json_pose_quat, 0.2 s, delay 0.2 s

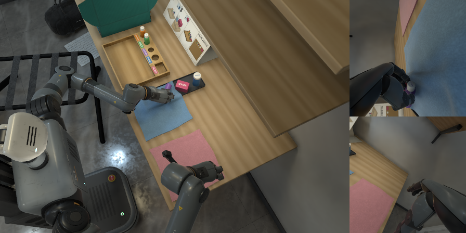R 536 -218 263, 0 0 -100, 100 0 0, 96, tips 17 -13 122, 29 106 123, 6 107 125, -18 107 121. L 577 265 32, 48 53 -70, -74 68 1, 21, tips 17 -29 123, 25 -67 124, 6 -66 124, -13 -40 60. Base. Camera 352 -384 1207, 17 39 -90, 93 -37 2
{"right": {"position": [0.536, -0.218, 0.263], "rotation": [0.000, -0.707, -0.707, 0.000], "gripper": 0.096, "thumb": [0.017, -0.013, 0.122], "index": [0.029, 0.106, 0.123], "middle": [0.006, 0.107, 0.125], "ring": [-0.018, 0.107, 0.121]}, "left": {"position": [0.577, 0.265, 0.032], "rotation": [0.353, -0.370, 0.845, 0.158], "gripper": 0.021, "thumb": [0.017, -0.029, 0.123], "index": [0.025, -0.067, 0.124], "middle": [0.006, -0.066, 0.124], "ring": [-0.013, -0.040, 0.060]}, "base": [0.000, 0.000, 0.000]}

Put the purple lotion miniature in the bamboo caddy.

{"left": {"position": [0.574, 0.278, 0.069], "rotation": [0.314, -0.398, 0.852, 0.130], "gripper": 0.006, "thumb": [0.018, -0.038, 0.121], "index": [0.025, -0.061, 0.123], "middle": [0.006, -0.061, 0.123], "ring": [-0.013, -0.042, 0.057]}, "base": [0.000, 0.000, 0.001]}
